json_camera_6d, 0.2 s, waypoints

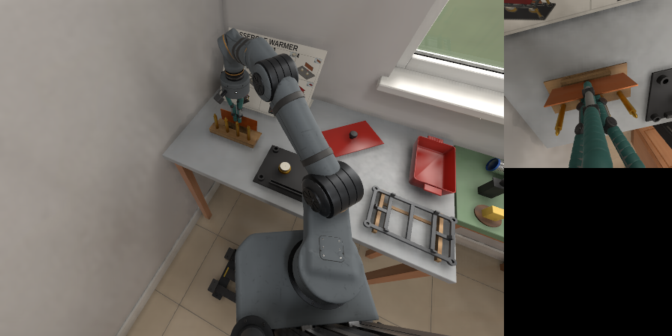R -58 -208 896, 0 53 85, 100 -7 4, 8. Base. Head -4 58. Camera 1517, 0 -53 -85
{"arm": {"position": [-0.058, -0.208, 0.896], "rotation": [-0.082, -0.844, 0.530, 0.997, -0.070, 0.042], "gripper": 0.008}, "base": [0.000, 0.000, 0.000], "head": [-0.071, 1.013]}

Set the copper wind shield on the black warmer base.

{"arm": {"position": [-0.050, -0.220, 0.853], "rotation": [-0.082, -0.844, 0.530, 0.997, -0.070, 0.043], "gripper": 0.000}, "base": [0.000, 0.000, 0.000], "head": [-0.072, 1.013]}
